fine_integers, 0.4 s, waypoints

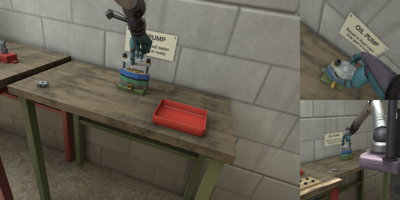R 578 -358 142, 0 0 -100, 99 -17 0, 53, tips 15 13 124, 23 81 125, 6 81 125, -10 43 56, -22 42 51. Base. Camera -213 -498 389, 88 6 -47, 14 -98 14
57782,-35838,14195,23962,20279,34,5276,1495,1281,12444,2339,8054,12510,650,8060,12524,-995,4254,5608,-2171,4171,5122,0,0,0

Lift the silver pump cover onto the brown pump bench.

57608,-32347,16597,23973,20298,26,3781,1689,3477,12046,2254,7056,12412,631,7045,12333,-997,4335,5522,-2105,4086,5190,26,-12,6
